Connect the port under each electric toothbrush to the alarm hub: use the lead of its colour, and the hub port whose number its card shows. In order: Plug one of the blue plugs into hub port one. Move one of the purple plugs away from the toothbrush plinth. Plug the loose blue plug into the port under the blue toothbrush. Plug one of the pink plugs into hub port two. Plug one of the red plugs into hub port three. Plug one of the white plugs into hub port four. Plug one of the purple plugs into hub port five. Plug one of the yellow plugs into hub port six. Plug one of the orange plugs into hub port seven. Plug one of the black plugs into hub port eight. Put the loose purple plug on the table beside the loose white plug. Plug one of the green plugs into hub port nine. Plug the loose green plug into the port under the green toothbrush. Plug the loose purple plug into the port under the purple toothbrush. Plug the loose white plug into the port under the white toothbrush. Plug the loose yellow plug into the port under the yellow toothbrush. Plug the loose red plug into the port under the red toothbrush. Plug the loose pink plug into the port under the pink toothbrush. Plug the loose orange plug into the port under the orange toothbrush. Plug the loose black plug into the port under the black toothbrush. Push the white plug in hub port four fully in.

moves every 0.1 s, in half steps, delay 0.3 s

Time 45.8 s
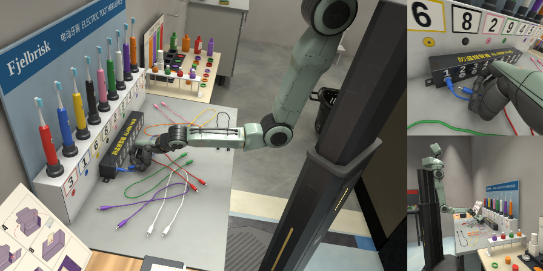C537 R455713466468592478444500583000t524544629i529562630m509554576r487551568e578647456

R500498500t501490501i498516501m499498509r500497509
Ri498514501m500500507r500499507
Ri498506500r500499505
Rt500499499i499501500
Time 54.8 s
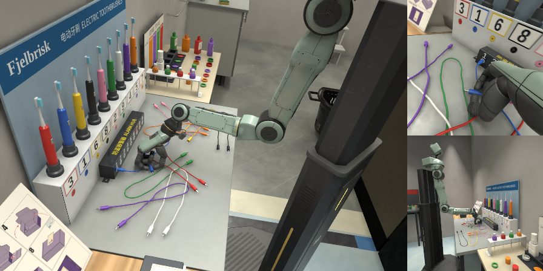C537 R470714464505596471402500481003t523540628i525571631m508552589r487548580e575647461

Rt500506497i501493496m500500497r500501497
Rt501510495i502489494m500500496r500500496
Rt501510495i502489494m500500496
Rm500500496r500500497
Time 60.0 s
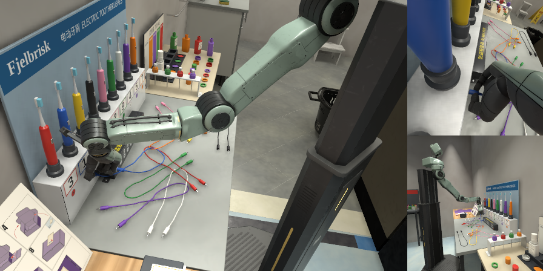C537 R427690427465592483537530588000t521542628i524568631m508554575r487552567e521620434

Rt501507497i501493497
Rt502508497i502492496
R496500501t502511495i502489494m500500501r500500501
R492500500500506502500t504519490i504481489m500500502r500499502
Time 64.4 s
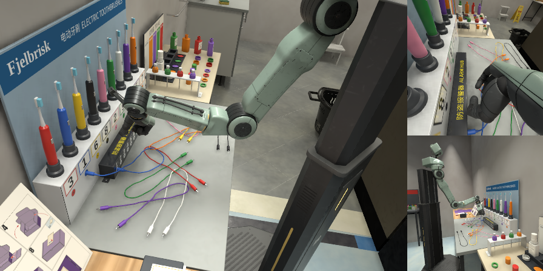C537 R449679478455589505553522582012t522535629i523579630m508552590r487549579e545638453

R527500619509510496500
R527500619509512496500
R527500619509512496500
R526504615509510496500
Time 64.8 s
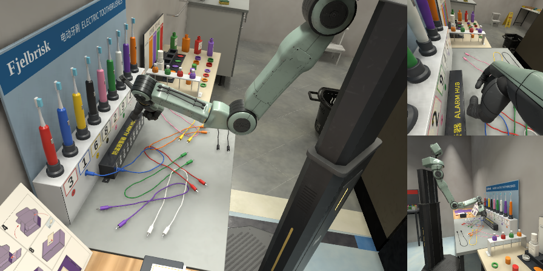C537 R455678505458590514559516579012t522535629i523579630m508552590r487549579e547639460

R522510610509510496500
R520520598508510498500
R519534586506508499500
R516548576505506497500
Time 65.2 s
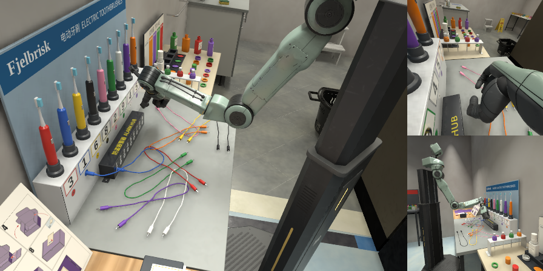C537 R461679532463590522566509575012t522535629i523579630m508552590r487549579e546638468

R513554569505506497500
R513558563506506499500
R513558561506506499500
R512554557506506499500
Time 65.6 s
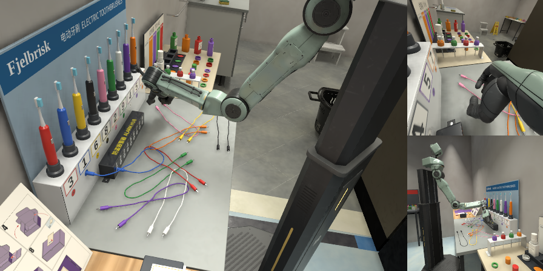C537 R465688551466590527570505571012t522535629i523579630m508552590r487549579e544636475

R510544551504504499500
R506534535502502500500
R503520522502502500500
R502508510
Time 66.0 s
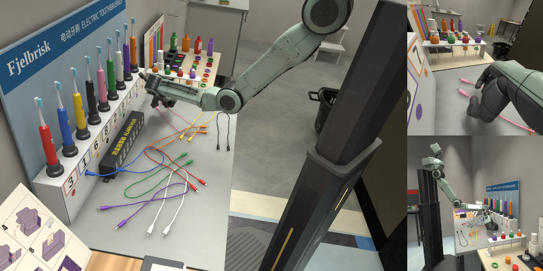C537 R468700564469590532573501568012t522535629i523579630m508552590r487549579e540633481

R500502502
hold
hold
hold
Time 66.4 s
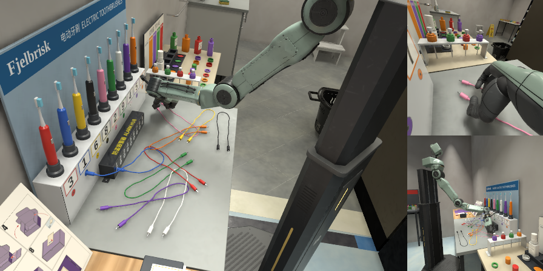C537 R469704569470589533574500567012t522535629i523579630m508552590r487549579e537630485

hold
hold
R498498500
hold
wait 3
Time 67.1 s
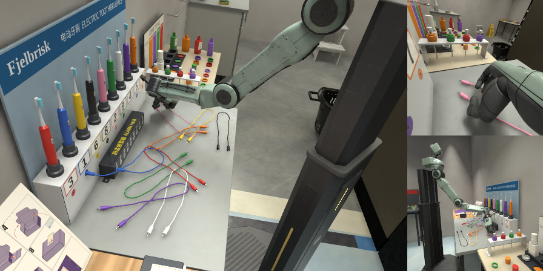C537 R469704569470589533574500567012t522535629i523579630m508552590r487549579e537630485

R500498500e501512498
Re505526497
Re507534496
Re507538496
R500500500e505536497
Re503530497
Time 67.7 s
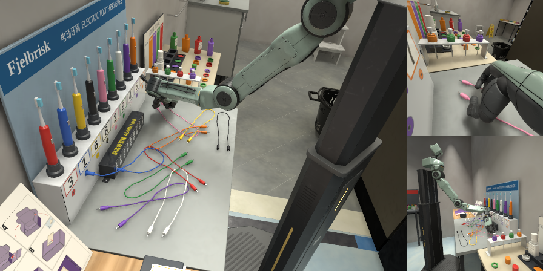C537 R469704569470589533574500567012t522535629i523579630m508552590r487549579e538632485

Re502520500
hold
hold
hold
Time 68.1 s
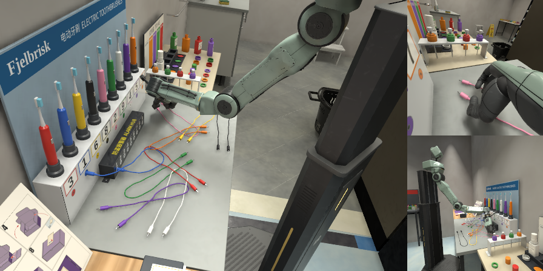C537 R469704569470589533574500567012t522535629i523579630m508552590r487549579e539640484

hold
R494510508500494500500
R485522514500488498500
R483532516500488498500
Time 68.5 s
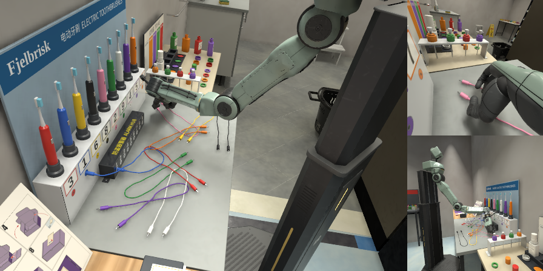C537 R469704569470589533574500567012t522535629i523579630m508552590r487549579e539641484

R485536514500488500500
R490534511
R494524510
R494512510
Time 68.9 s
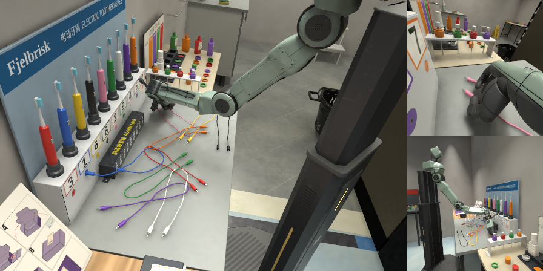C537 R466709572468590530569500573012t522535629i523579630m508552590r487549579e537639486

R494506510
hold
R502506500t500499501
Rt500500501i500499501
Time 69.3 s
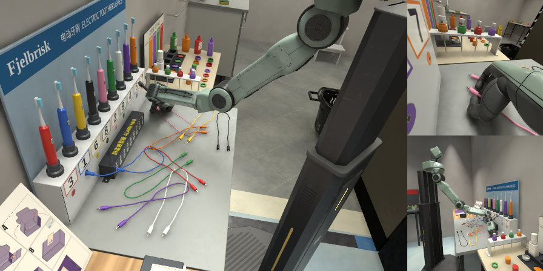C537 R464713574467590530567500574011t522535628i523579630m508552590r487549579e534636489

Rt500504501i501496501
Ri500495500
Ri500495500
Ri500495500
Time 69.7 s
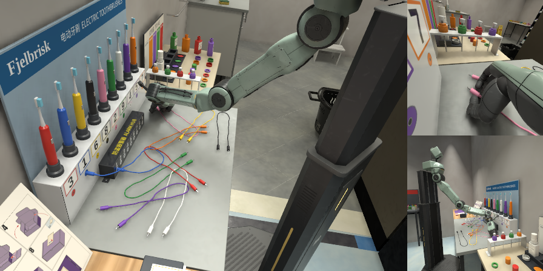C537 R464713574467590530567500574011t523535628i523578630m508552590r487549579e534636489

Rt499501500i501495500
R502506500t499502500i501495500
Rt499503500i501495500
Rt499502499i500498498m500500499
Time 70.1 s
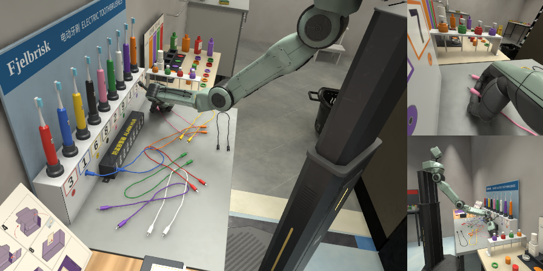C537 R464713574467590530567500574004t523539629i524571631m508552590r487549579e534636489

Rt500505497i501495496m500500496r500500497
Rt500508496i501492495
Rm500500496r500500496
Rt501509497i502492496m500500496r500500497
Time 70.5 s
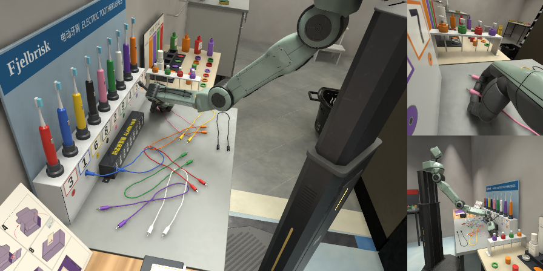C537 R464714574467590530567500574001t523540628i525568630m508552589r487549579e534636489

Rm500500496r500500497
Rm500500496r500500497
Ri501491496m500500496r500501497
Rm500500496r500501497
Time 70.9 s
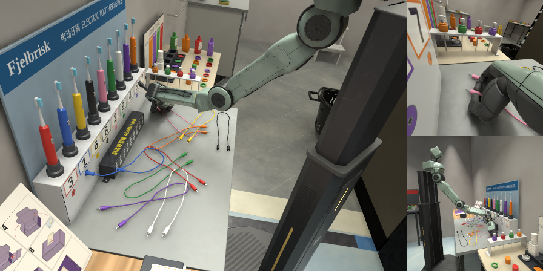C537 R464714574467590530567500574000t523542627i525567629m508552583r487549574e534636489

hold
R502498500m500501497r500501497
R503490497
R505476488500498500500t502507498i501493497m500501498r500501498
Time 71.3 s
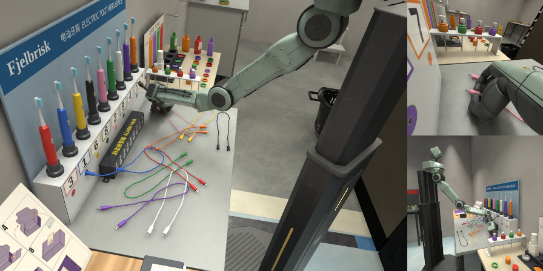C537 R464714574467590530567500574000t523542627i525567630m508552578r487550571e534636489

R509464477t501504499i500496498m500501499r499501499
R513460462498498500500
R516458447498496500500t502506498i501495497
R519460434498496500500t502507497i501494497
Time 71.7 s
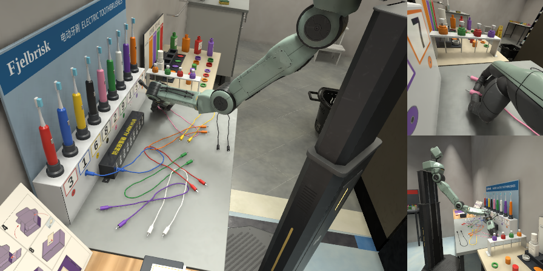C537 R465710572467590529567500575000t522542628i525567630m508554576r487551568e536638488

R523460425496496501500t502508496i501493496
R526460420496494501500t502509496i501492495
R525462416496494501500
R523470416496494501500t502510496i502491495
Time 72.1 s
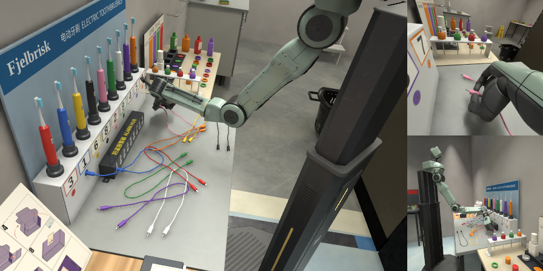C537 R468701560466590527565502576000t523541628i525567630m508554575r486551567e546646479

R519480415496492501500
R514494412494492501500
R509504409492490500500
R509510407492490500500
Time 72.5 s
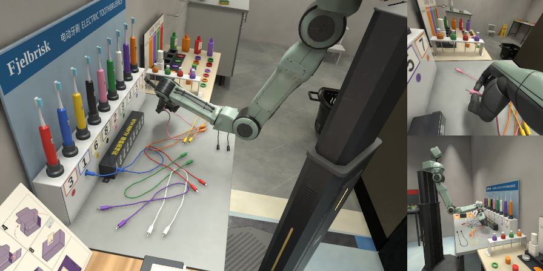C537 R474693541464590523561504579000t523542628i525567630m508554575r486551567e557652470

R508514405492490502500
R506514406492490502500
R507514408492490500500
R505516408492488500500
